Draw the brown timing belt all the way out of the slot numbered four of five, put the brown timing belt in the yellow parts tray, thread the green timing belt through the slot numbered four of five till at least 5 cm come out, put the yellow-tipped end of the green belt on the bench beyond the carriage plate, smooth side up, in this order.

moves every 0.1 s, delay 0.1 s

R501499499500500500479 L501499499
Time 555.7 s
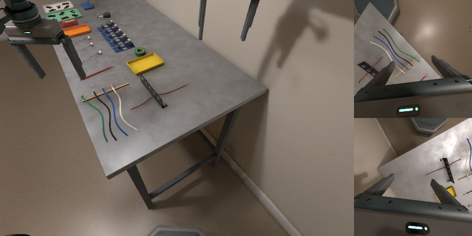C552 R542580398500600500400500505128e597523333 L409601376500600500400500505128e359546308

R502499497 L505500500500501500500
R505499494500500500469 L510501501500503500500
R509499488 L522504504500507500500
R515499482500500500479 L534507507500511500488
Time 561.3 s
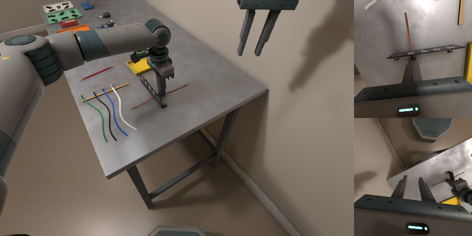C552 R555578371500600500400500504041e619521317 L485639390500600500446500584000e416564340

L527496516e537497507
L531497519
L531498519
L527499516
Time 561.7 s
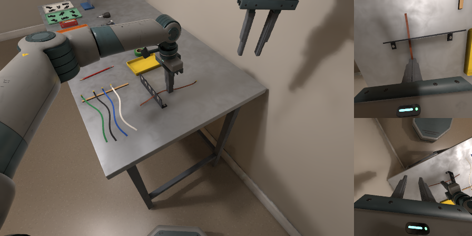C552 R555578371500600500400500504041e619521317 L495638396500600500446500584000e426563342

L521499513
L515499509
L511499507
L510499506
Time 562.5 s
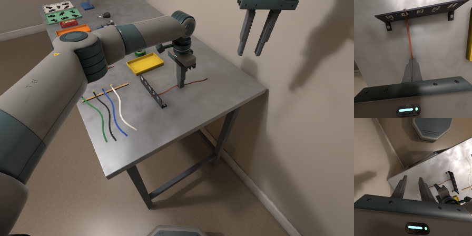C552 R555578371500600500400500504041e619521317 L506639403500600500446500584000e444563343

L505498503
hold
L500499500
hold
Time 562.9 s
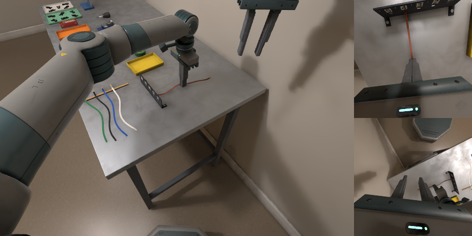C552 R555578371500600500400500504041e619521317 L508638404500600500446500584000e448563343

hold
hold
hold
L498493499501500501500
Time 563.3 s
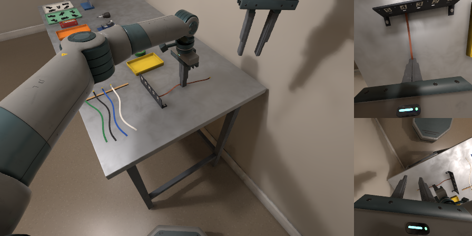C552 R555578371500600500400500504041e619521317 L508638404500600500446500584000e448563343

L497485501502499501500
L496471504504499502500
L495459507505499503500e504475502
L495448509506499505500e506467501
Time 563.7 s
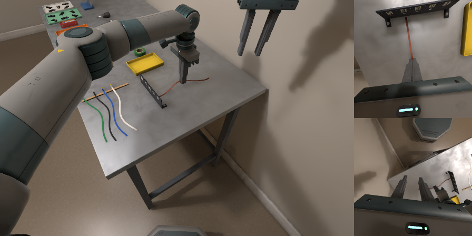C552 R555578371500600500400500504041e619521317 L507631406497600504445495583000e447558343

L494442510507499506500e509464500
L493440511508499506500e508466499
L490442513508499506500e506467497
L482451517508499505500e503471498
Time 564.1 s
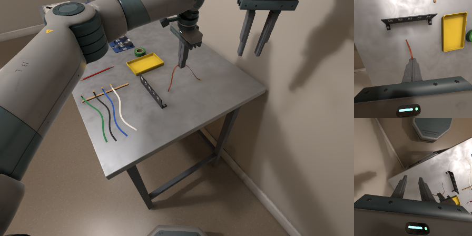C552 R555578371500600500400500504041e619522317 L505614410491599511445486582000e448549343

L474462521508499505500
L462477527508499506500
L455487530509499506500
L450494533509499506500
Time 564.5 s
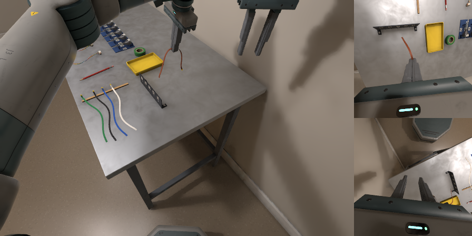C552 R558579375500600500400500505041e622523320 L500603422485597521446474581000e450541348

L447497534509499506500
L446498534508499505500
L447499534508499505500e487503500
L450499532508499505500
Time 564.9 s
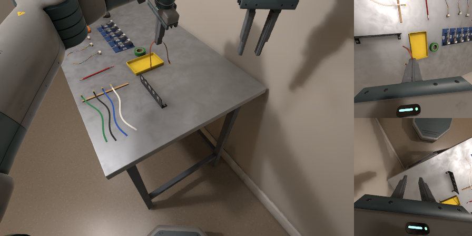C552 R558579375500600500400500505041e622523319 L483602435479593530448463577000e443541349

L455498528508500505500
L465498521506500504500
L475498515505500503500
hold
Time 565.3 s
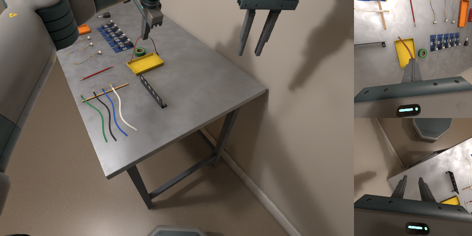C552 R555578371500600500400500504041e619521317 L463601440473589537448454572000e435541343

L494498503
hold
hold
hold
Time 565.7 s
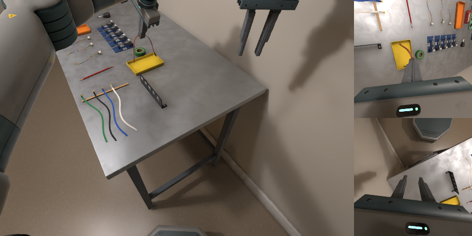C552 R555578371500600500400500504041e619521317 L462600441472588538448453572000e434541343

L499499498
hold
hold
hold
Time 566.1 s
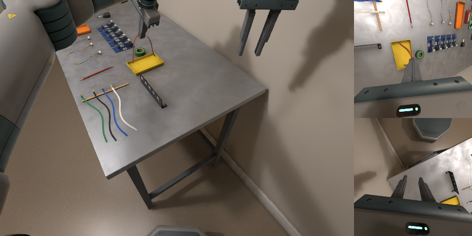C552 R555578371500600500400500504041e619521317 L462601441472588538449453572000e434541343

hold
hold
hold
hold
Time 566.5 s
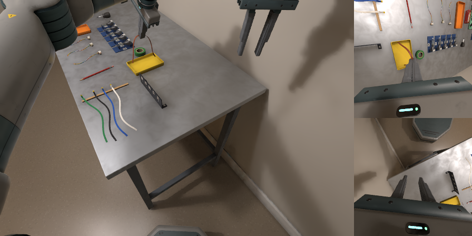C552 R555578371500600500400500504041e619521317 L462601441472588538449453572000e434541343

hold
hold
hold
hold
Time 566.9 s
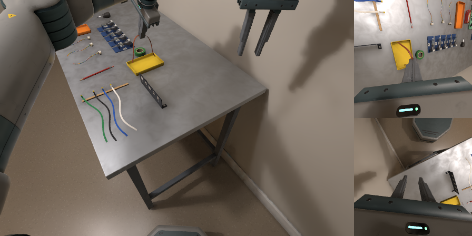C552 R555578371500600500400500504041e619521317 L462601441472588538449453572000e434541343

L499500498
L499504498
L498510498
L497518498500501500500
L498523499500502499500
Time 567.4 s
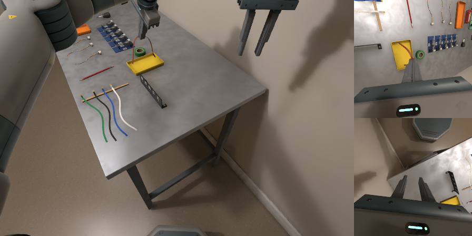C552 R555578371500600500400500504041e619521317 L462603441472588538449453572000e433543343

L504524502
L510521506
L513519508
L511519506
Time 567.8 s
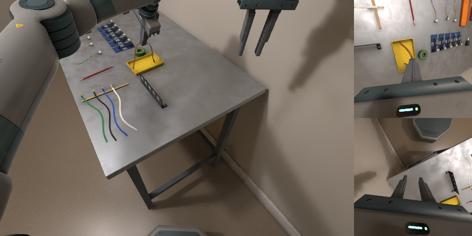C552 R555578371500600500400500504041e620521317 L463610442474589538449454573000e435546343

L502520501501501499500
Re498502502 L491520497501501498500e487510500
L482522498502502496500
L478523502502503494500
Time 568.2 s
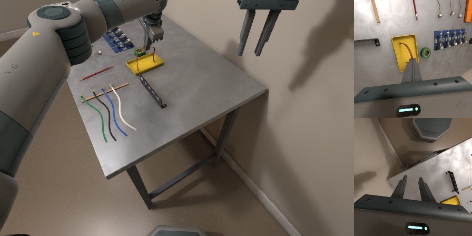C552 R555578371500600500400500504041e619521317 L464617443475589539450454573000e437551343

L480527509502504493500
L483530515502504492500
L488532517502504492500
L493530515502503493500
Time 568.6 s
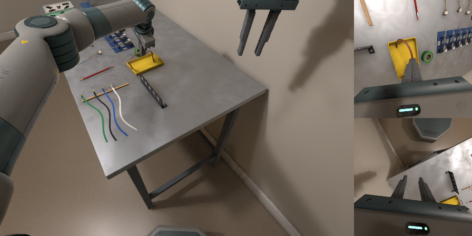C552 R555578371500600500400500504041e620522317 L458626446483589541449456574000e430556343

L497525510502502495500
L499518505502502497514
L500509502
hold
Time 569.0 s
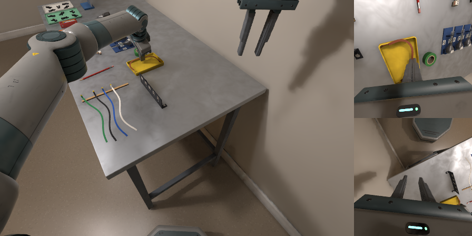C552 R555578371500600500400500504041e619521317 L456636451490590543448458575005e431563342

hold
L499497498
L499493498
L498486497500499499510
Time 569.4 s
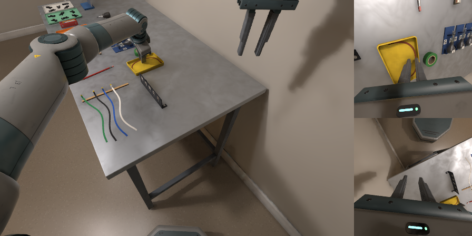C552 R555578371500600500400500504041e619521317 L457637451491589544449458575014e431564343

L496476494499496498500
L492467489498492496500
L484462480497485492500e475477499
L475461471496478489500e462475496
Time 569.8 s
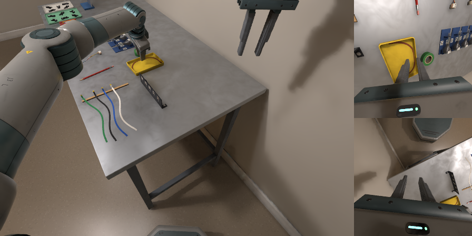C552 R555578371500600500400500504041e619521317 L455631450491590543445459573024e428560342

L467469462494471487500e455478491
L461477455492467485500
L458487451491464485500
L455495449491463485500
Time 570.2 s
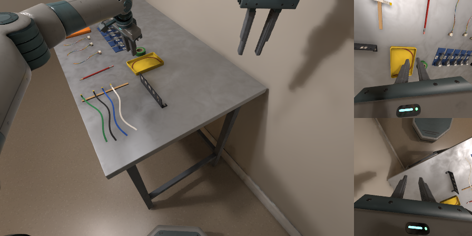C552 R558579375500600500400500505041e622522319 L450620445492593536421472555024e414553345

L455500448491462487500
L454501448490462488500
Re498502502 L454502447490462489500e457501477
L454502447489462490500
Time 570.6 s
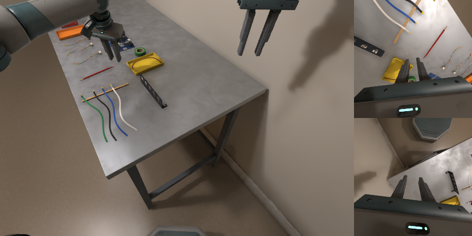C552 R558580375500600500400500505041e622523320 L435620428495597523402491517024e395553338

L454502447489461492500
L455502448489461493500
L456506449490464495500
L459513452491469496500
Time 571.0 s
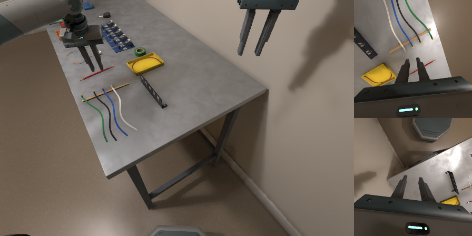C552 R558579375500600500400500505041e622523320 L419620411498599510404500473024e380553329

L465523458493477497500
L471531466495485498500e478514479
L480536476497492499500e485514484
L488535485e493513492
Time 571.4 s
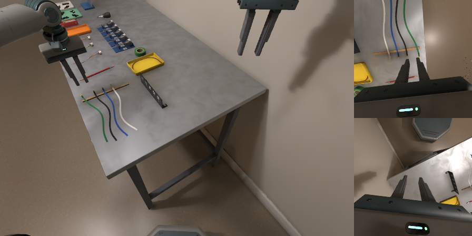C552 R558579375500600500400500505041e622523320 L405629396500600501417500444024e367558318

L495528491
L498519496
L500510498
hold
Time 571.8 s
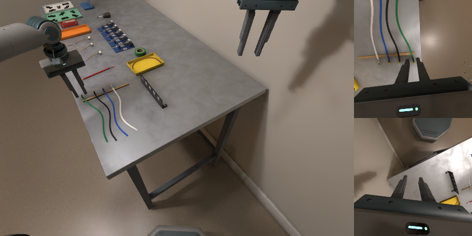C552 R555578372500600500400500504041e620522317 L399637387500600500419500441024e364560309

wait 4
L501498499
L502498499
hold
hold
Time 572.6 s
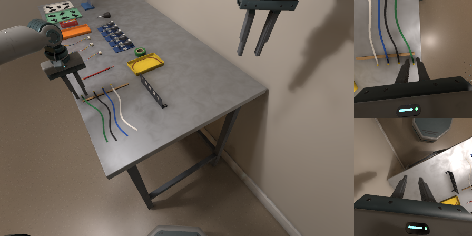C552 R555578372500600500400500504041e620522317 L399638387500600500419500441024e364560310

hold
L500499499500500500496
L500500499
L500503499500501500500
L500504500500502500496
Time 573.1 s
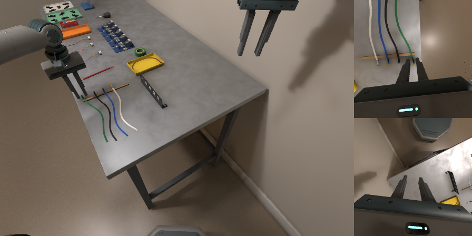C552 R555578372500600500400500504041e620522317 L399638387500600500419500441020e364560310

L500505500
L500504499
L501504499
L501503499
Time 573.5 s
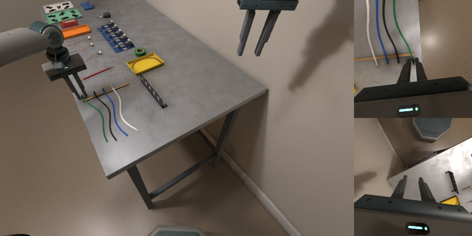C552 R555578372500600500400500504041e620522317 L399640387500600500418500443016e364561310

L501503499
L500503499500500500497
L500503499
L501499499
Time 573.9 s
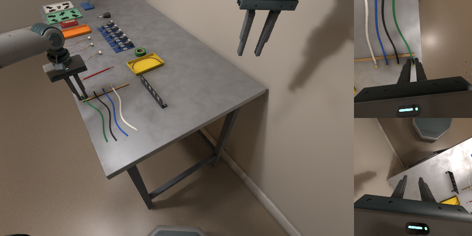C552 R555578372500600500400500504041e620522317 L399641387500600500418500443013e364562310

hold
hold
hold
hold
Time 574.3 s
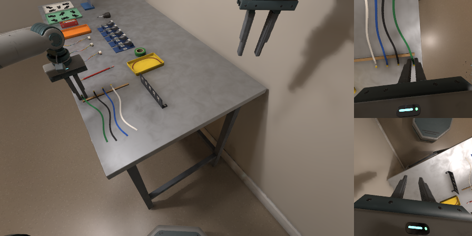C552 R555578372500600500400500504041e620522317 L399641387500600500418500443013e364562310

hold
L500499499500500500497
L500500499
L500500499500500500497
hold
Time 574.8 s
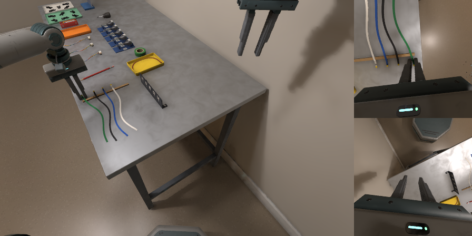C552 R555578372500600500400500504041e620522317 L399641387500600500418500443010e364562310

L500500499500500500497
hold
hold
L500500499500500500506
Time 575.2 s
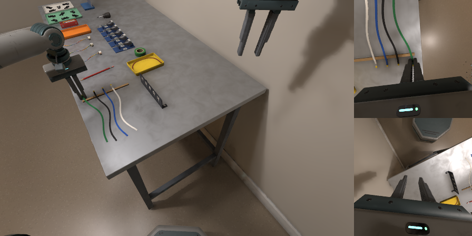C552 R555578372500600500400500504041e620522317 L399641387500600500418500443005e364562310

hold
hold
L498499502
L494499507
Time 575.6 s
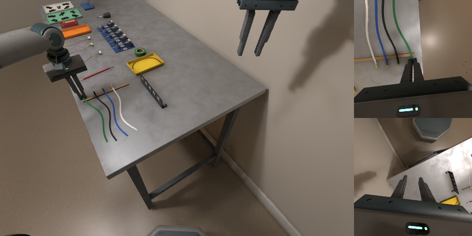C552 R555578372500600500400500504041e620522317 L399641387500600500418500443005e364562310

L490498514
L488496518
L487497519501500501500
L488497516
